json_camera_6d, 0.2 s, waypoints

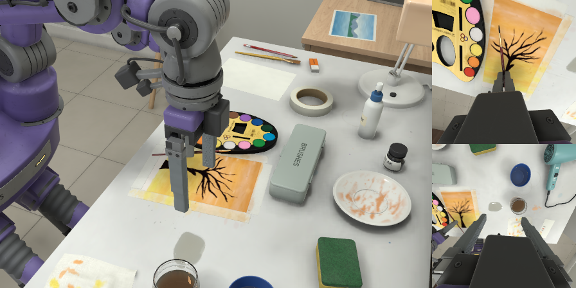R -27 49 612, -1 76 65, -38 60 -71, 80. L -55 11 938, -1 77 64, 8 64 -76, 4. Camera 1416, 1 -76 -65
{"right": {"position": [-0.027, 0.049, 0.612], "rotation": [0.924, 0.251, -0.288, -0.382, 0.596, -0.706], "gripper": 0.080}, "left": {"position": [-0.055, 0.011, 0.938], "rotation": [0.997, -0.044, 0.064, 0.077, 0.642, -0.763], "gripper": 0.004}}

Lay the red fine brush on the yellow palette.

{"right": {"position": [-0.027, 0.049, 0.612], "rotation": [0.924, 0.250, -0.288, -0.382, 0.596, -0.707], "gripper": 0.080}, "left": {"position": [-0.025, -0.015, 0.969], "rotation": [0.997, 0.058, -0.056, -0.080, 0.641, -0.763], "gripper": 0.000}}
